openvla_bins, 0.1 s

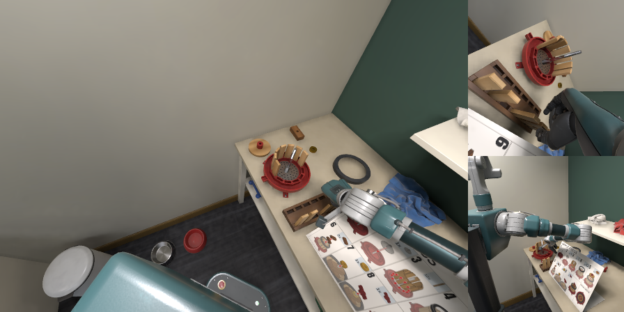R 365 164 655, 49 52 70, -30 -65 69, 17, tips 15 24 124, 15 70 125, 6 43 74, -10 40 66, -21 39 60. Base. Camera 762, 0 -60 -80

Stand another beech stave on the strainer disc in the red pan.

127 131 132 128 128 128 26 128 128 128 128 128 128 128 128 128 128 128 128 128 128 128 128 128 128
